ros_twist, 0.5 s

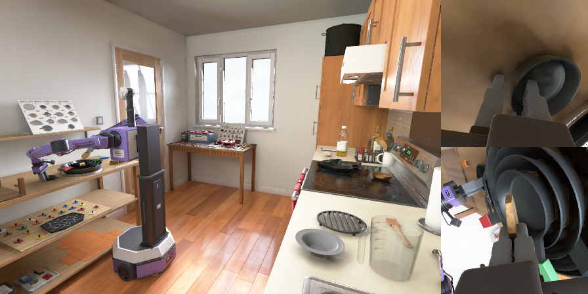R 462 69 151, 7 79 -61, -5 -61 -79, 7. L 496 421 21, 13 -29 -95, 40 -86 32, 25. Base. Camera -1265 1535 574, 34 -92 -19, -94 -34 0

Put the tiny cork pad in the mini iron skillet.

right_twist: {linear: {x: 0.006, y: 0.063, z: -0.066}, angular: {x: 0.07, y: 0.00, z: 0.01}}
right_gripper: {position: 0.000}
left_twist: {linear: {x: 0.001, y: 0.000, z: -0.001}, angular: {x: 0.00, y: 0.00, z: 0.00}}
left_gripper: {position: 0.025}
cmd_vel: {linear: {x: 0.000, y: 0.000}, angular: {z: 0.000}}
